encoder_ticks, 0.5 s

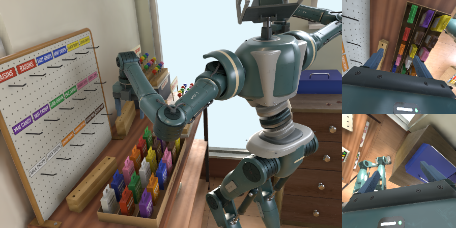R joints 33 104 -10 117 -68 105 -155, 296 -426 300, 0 0 -100, 0 -100 0, 110. L joints 109 118 -83 124 -88 110 -40, 220 512 235, 9 6 -99, -70 -70 -11, 81. Torso joints 377. Base. Camera -682 865 686, 77 -46 -44, -54 -84 -9
2421,3237,1935,3382,1278,3239,282,110,3293,3386,1106,3458,1045,3305,1596,81,377,0,0,2048

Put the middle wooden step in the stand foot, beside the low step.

2417,3234,1943,3381,1278,3243,284,110,3082,3456,1155,3232,1020,3125,1318,81,375,0,0,2048
